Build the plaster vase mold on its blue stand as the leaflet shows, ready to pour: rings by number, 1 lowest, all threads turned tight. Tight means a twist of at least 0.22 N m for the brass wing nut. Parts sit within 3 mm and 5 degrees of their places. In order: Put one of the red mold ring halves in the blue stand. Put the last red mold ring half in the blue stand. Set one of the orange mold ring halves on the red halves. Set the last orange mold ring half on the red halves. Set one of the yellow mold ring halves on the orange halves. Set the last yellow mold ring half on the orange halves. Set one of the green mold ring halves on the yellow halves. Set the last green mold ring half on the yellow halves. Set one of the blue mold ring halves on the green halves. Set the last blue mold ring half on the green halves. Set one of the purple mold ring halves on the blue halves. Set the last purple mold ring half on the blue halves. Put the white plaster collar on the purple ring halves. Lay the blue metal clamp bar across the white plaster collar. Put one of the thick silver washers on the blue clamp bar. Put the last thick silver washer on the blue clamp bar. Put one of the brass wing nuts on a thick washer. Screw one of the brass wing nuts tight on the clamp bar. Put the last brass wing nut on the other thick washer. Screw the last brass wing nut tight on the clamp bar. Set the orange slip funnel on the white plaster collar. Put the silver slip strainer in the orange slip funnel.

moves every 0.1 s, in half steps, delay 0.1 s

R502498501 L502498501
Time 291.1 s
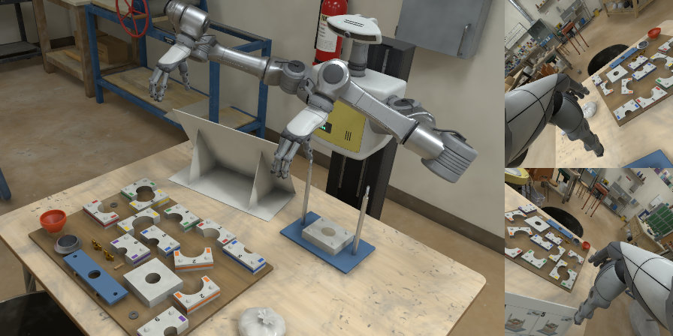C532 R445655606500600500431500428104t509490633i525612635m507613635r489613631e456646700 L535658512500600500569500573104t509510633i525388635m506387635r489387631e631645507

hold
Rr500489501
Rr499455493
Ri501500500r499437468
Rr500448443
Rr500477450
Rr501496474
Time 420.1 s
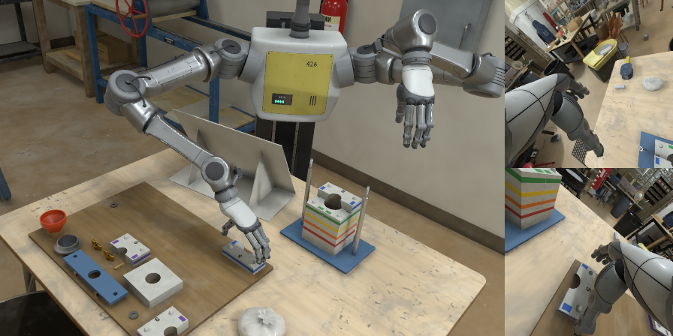C532 R508725508500600500574501433104t507478626i525625627m507625628r489626623e418639564 L596626502500600500497500600104t509510633i525388635m506387635r489387631e667613566

hold
hold
R502498501
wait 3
R499516502
R499534502
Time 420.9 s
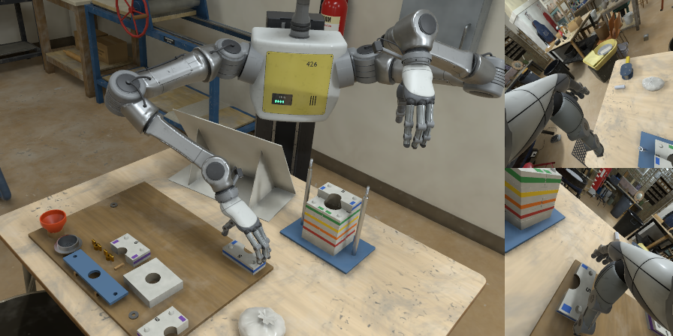C532 R508725507500600500574500433104t507478626i525625627m507625628r489626623e418640564 L596626502500600500497500600104t509510633i525388635m506387635r489387631e667613566

R499540502
R501532503
R501518503498502499500
R499506502
R498500504
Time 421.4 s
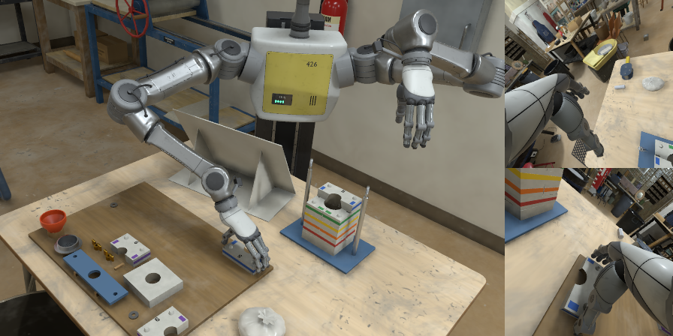C532 R508733507500600500574500433104t507478626i525625627m507625628r489626623e419646564 L596626502500600500497500600104t509510633i525388635m506387635r489387631e667613566

Rt500502500i500498501m500498501r500498501
R501498503t501505502i500494503m500495503r500495504
Rt501505503i500495504
Rt500505503i500496503m500495503r500495503
Ri500495503m500496503r500493503
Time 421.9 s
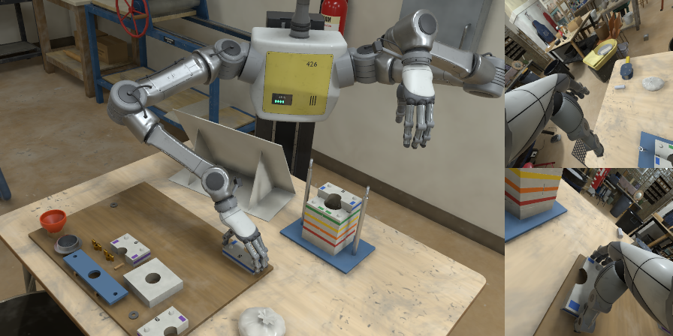C532 R508733507500600500574500433104t508482629i525621630m507621630r489622627e419646564 L596626502500600500497500600104t509510633i525388635m506387635r489387631e667613566

Rt499494498i500493504m500496503r500494503
Rt499493497i500498501m500495503r500495503
Ri500499500m500494502r500501500
Rt500497498i500501499m500494501
Rt500501500i500497501m500499500r500499500
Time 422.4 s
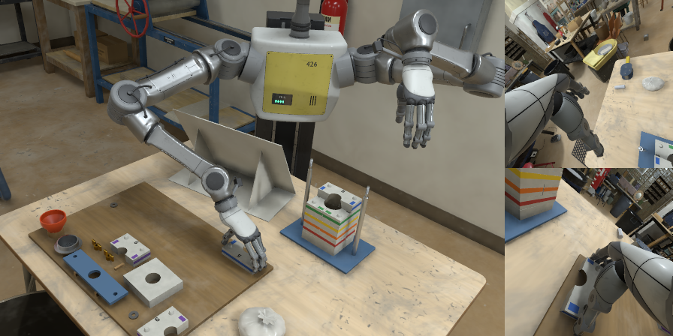C532 R508733507500600500574500433104t507476627i525617633m507614635r489616630e419646564 L596626502500600500497500600104t509510633i525388635m506387635r489387631e667613566

Rt499509504i500492503m500498500
Rt499517506i500487504m500496501r500496501
Rt499519506i499488503m500494501r500497501
Rt499520504i499485504m500489501
Rt499521504i499484504
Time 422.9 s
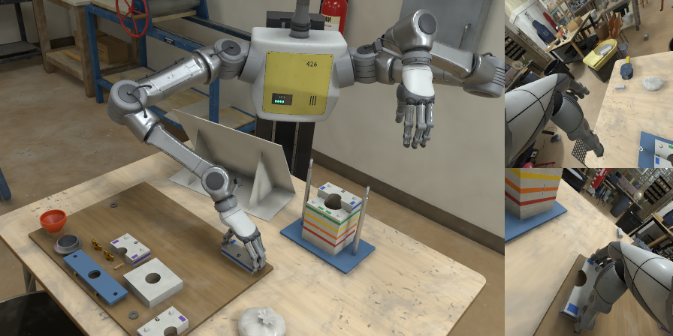C532 R508733508500600500574500433104t508481629i525613634m507613635r489614631e419646564 L596626502500600500497500600104t509510633i525388635m506387635r489387631e667613566

Rt499520503r500497501
Rt499518503i499481505m499487501
Rt499518503r500496501
Rt499517503i499480505
R501496503t498517503m500487501
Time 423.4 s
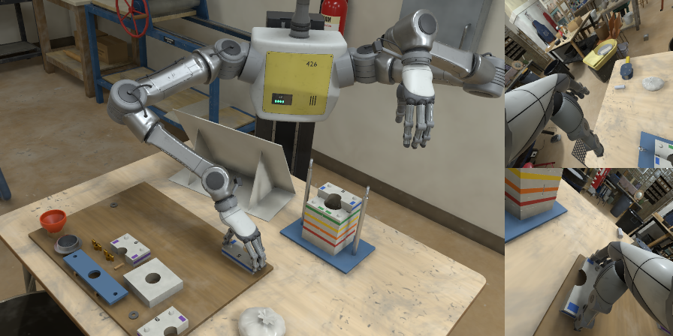C532 R508732508500600500574500433104t508483630i525615634m507613635r489614631e419646564 L596626502500600500497500600104t509510633i525388635m506387635r489387631e667613566

R502468501t498517503
R507436503t498517503e502448492
R533412509t498517503
R563406517t498517502
R582410519t498517502r500496501
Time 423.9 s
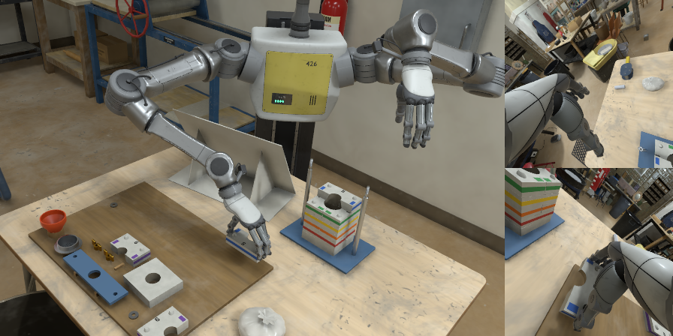C532 R514717509500600500574500432104t508483630i526615634m507613635r489614631e420636562 L596626502500600500497500600104t509510633i525388635m506387635r489387631e668613566

R588418520t498516502
R592422521t498516502
R593422522500502500500t498516502e566464454
R594424525t497516502e572460455
R595428529500500500500t497515502e573460457
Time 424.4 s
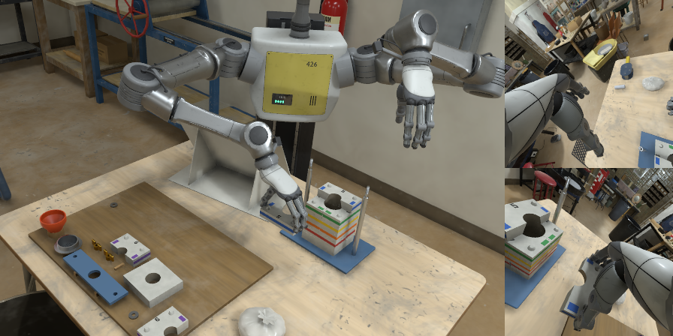C532 R538697514500600500573500432104t508483629i526615634m507614635r489614631e435626551 L596626502500600500497500600104t509510633i525388635m506387635r489387631e667613566

R595432534t497515502i498479505e576464461
R596440539t497515502e584470463
R591462555t497515502e583484466
R584484565t497515502e579504469
R560514555t497515502r500495501e564522477
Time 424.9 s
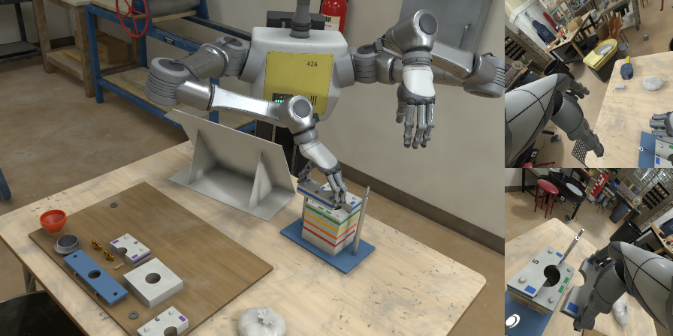C532 R563685526500600500573500432104t508483629i525615634m507613635r489614631e456620541 L596626502500600500497500600104t509510633i525388635m506387635r489387631e667613566

R534530536t497515502
R514524518t497515502
R501508507t497515502r500496501
Rt496515502
Rt496514502
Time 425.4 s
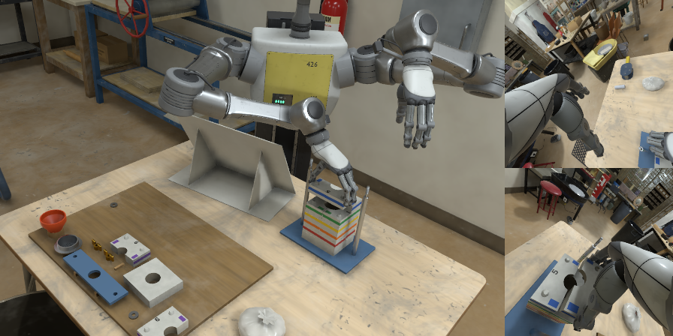C532 R568690530500600500573500432104t508483629i525615634m507613635r489614631e461625539 L596626502500600500497500600104t509510633i525388635m506387635r489387631e667613566

Rt496514502
Rt496514502m500487501
Rt496514502
R497498501t496514502
Rt496514502
Rt496514502
Rt496514502
Rt496514502
R497502501501502498500t496514502
R495508497502502496500t495514502r501495501
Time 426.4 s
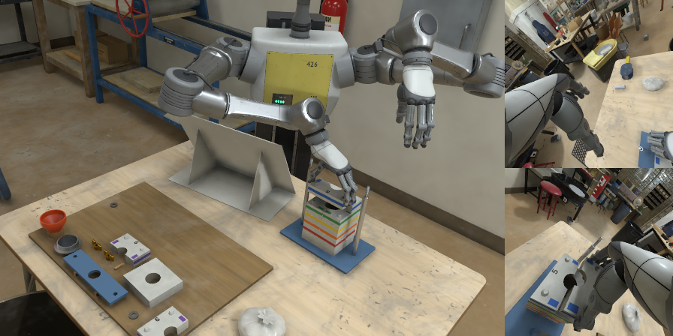C532 R568690530500600500573500432104t508482629i525615634m507613635r489614631e460625539 L596626502500600500497500600104t509510633i525388635m506387635r489387631e667613566

R493516497504502497500t495514502
R496522500t495514502
R499524502t496514502r500496501
R500522504t496514502
R500516504t496514502
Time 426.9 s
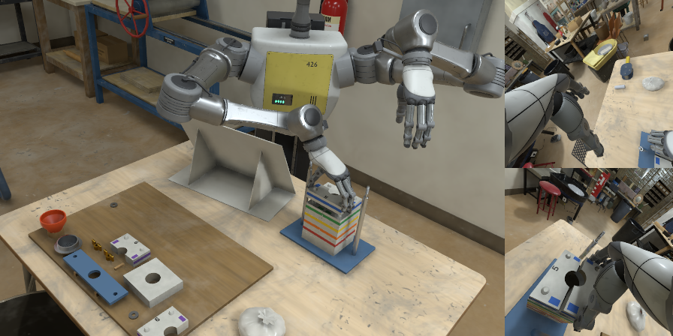C532 R567696530501600502572500431104t508482629i525615634m507613635r489614631e460631539 L596626502500600500497500600104t509510633i525388635m506387635r489387631e667613566

R502510505t496514502
R502508505t496514502
R500512504t496514502
R498512504t496514502
Rt496514502
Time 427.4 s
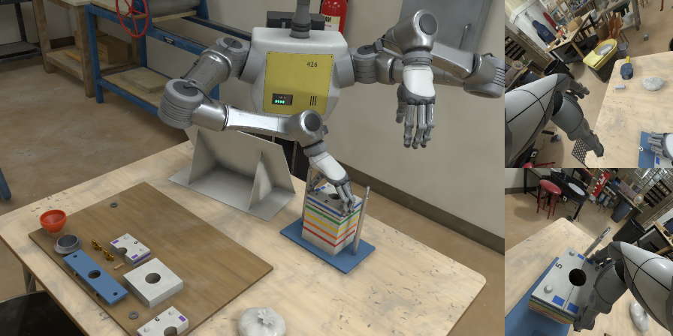C532 R568699530501600502572500431104t508482629i525615634m507613635r489614631e460634539 L596626502500600500497500600104t509510633i525388635m506387635r489387631e667613566

Rt496514502
R499500502500500500500t496514502
Rt496514502
Rt498507501i499490503m500494501r500498501
Rt500501500i500500501m500501500r500501500
Rt500499500i500501500
Rr500501499
Rt500500499i500500499m500501499r500501499
Rt500500499i500501499r500502499
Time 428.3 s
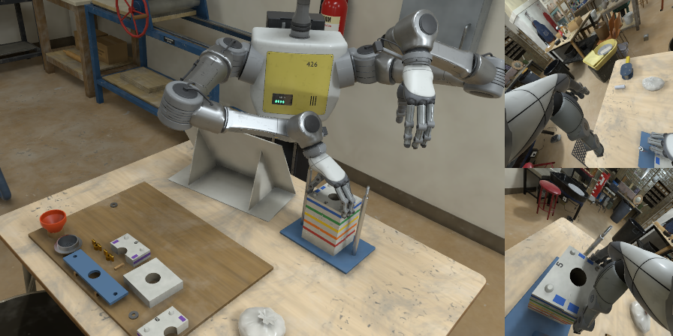C532 R568700530502600501572500431104t507480628i525617633m507615635r489615630e460634539 L596626502500600500497500600104t509510633i525388635m506387635r489387631e667613566

Rt500496497i500506496m500505496r500505497
Rt499494497i500508494m500509494r500508495
Rt500497499i499506496
R496478500t500499500
R493446497496502503500t500501500m499501500e496452500
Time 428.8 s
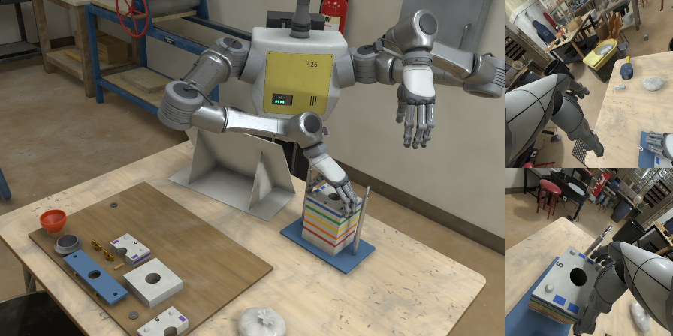C532 R568700530502600502572500431104t507477627i525624628m507623629r489623625e460633539 L596626502500600500497500600104t509510633i525388635m506387635r489387631e667613566

R470440479496508503500t500504501i500497502m499497503r499497502e479440508
R435464449499516502500t501505502i500495503m500495503r499496503
R409494426500526500500t501505502i500495503m500494503r500496503
R398516416500534500500t500504503i500495503m500496502r500497502
R398524416499538502500t500503502
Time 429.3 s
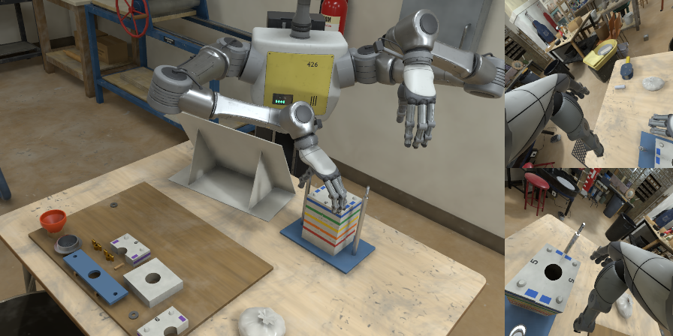C532 R553691518501600500562500421104t508482628i525619631m507619632r489620628e447626544 L596626502500600500497500600104t509510633i525388635m506387635r489387631e667613566

R402526418499542502500t500501501i500499500m500501500e452512522
R403526420499544502500t500506501i500497501m500498501e462512520
R403526420497546501500t500501500i501500500m500499500e467518518
R403528420500550500500e473524514
R404526419500550500500i500501500m500501500e482520509
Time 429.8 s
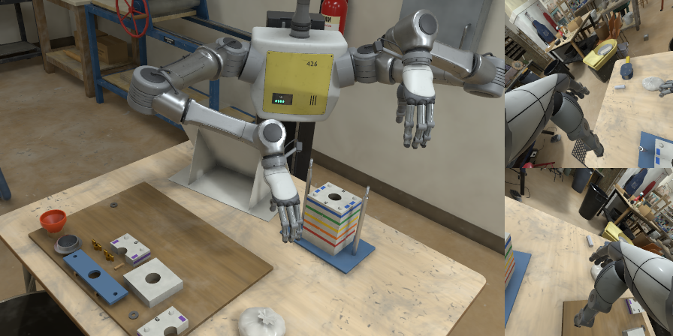C532 R528699496500600500527500404104t508487631i525616632m506616633r489618629e436630550 L596626502500600500497500600104t509510633i525388635m506387635r489387631e667613566

R405526420499550502500t500499500e494518504
R406526422497550501500e499518497
R406526422497550501500
R405526420497550501500
R405526420499548502500
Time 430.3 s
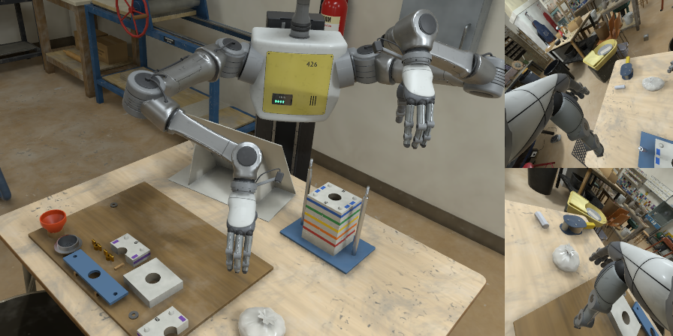C532 R502706475501600501481501402104t508485630i525617632m506618633r489618629e435635550 L596626502500600500497500600104t509510633i525388635m506387635r489387631e667613566

R404526419499548502500e527524484
R404526419497544501500e534520481
R404526417496540503500
R405528420496536503500
R407534420497534501500
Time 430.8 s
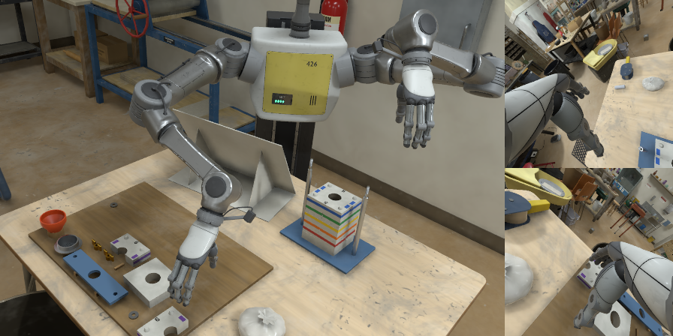C532 R476713453501600501444501417104t508485630i525617633m506618633r489618629e442641546 L596626502500600500497500600104t509510633i525388635m506387635r489387631e668613566

R424542435497526501500
R452552457496514503500
R478544481
R493522497
hold
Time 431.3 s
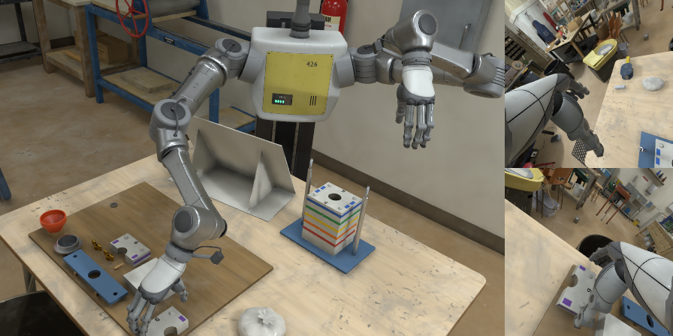C532 R462725440500600501432501427104t508485630i525617632m506618633r489618629e453651543 L596626502500600500497500600104t509510633i525388635m506387635r489387631e668613567

R503498504
hold
hold
hold
R503498504
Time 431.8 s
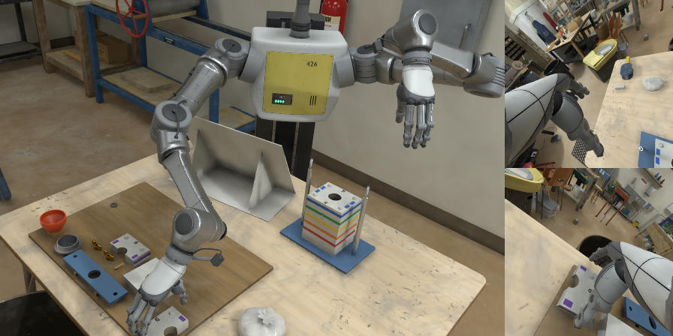C532 R462725440500600500432500426104t508485630i525617633m506618633r489618629e453651543 L596626502500600500497500600104t509510633i525388635m506387635r489387631e668613567

hold
hold
hold
R498516504
R497534505
